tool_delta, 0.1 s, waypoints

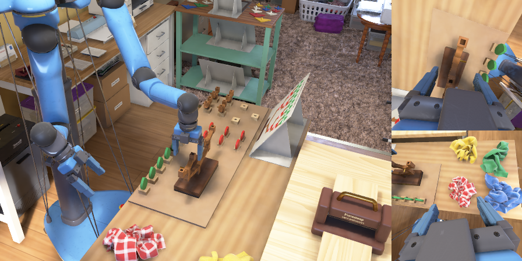R -302 937 999, 62 78 -9, -14 0 -99, 94. L -2 1007 1239, 1 100 -3, -95 2 31, 86. Base. Camera 1204, 2 59 81, 100 -3 0

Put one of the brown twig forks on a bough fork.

R500499500500500500500 L426509493504505483506 B500500500
